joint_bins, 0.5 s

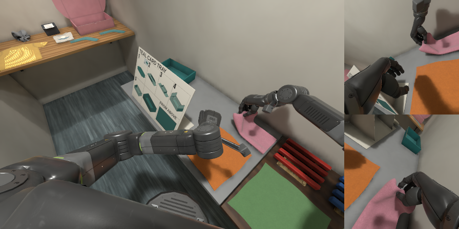R joints 67 42 -77 70 91 -50 -29, 574 -234 885, -3 -4 -100, 65 75 -5, 0, tips 21 43 122, 26 60 126, 3 54 124, -13 51 121, -27 53 109. L joints 40 7 -70 116 -9 -101 59, 402 -55 953, 28 4 -96, -95 15 -27, 40, tips 15 -19 124, 21 -74 125, 4 -75 125, -13 -75 121, -27 -76 109. Torso joints 357. Base. Head 14 52. Camera 68 16 1442, 59 15 -79, 24 -97 0

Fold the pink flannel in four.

124 141 134 142 133 133 125 0 128 128 128 128 128 128 128 128 128 128 128 128 128 128 128 128 128 128 128 128 128 128 105 128 128 128 128 128 128 128 128 128 128 128 128 128 128 128 128 128 128 128 128 128
